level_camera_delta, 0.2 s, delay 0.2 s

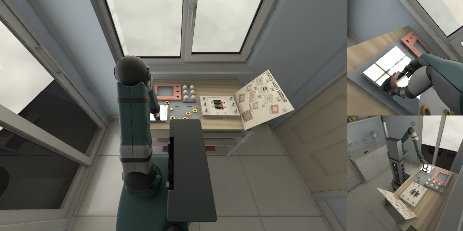R -136 729 581, 0 100 0, 0 0 100, 39, tips 15 19 124, 21 74 125, 4 72 125. Base. Head -90 52. Camera 1528, 0 79 62, 100 0 0

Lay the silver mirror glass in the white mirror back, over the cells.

R500494501500500500485t503533490i499479494m500490497 B500500500 E501500
